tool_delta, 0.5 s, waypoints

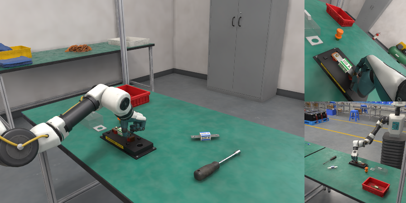R -103 472 890, -8 99 7, 48 -3 88, 3, tips 17 34 106, 19 60 107, 7 43 70, -10 40 61, -22 40 55. Base. Camera 513, -1 35 94, 100 4 0

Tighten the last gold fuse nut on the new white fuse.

R500504499499500419497t501504498i501494498m500500503r500501504l501499505 B500500500
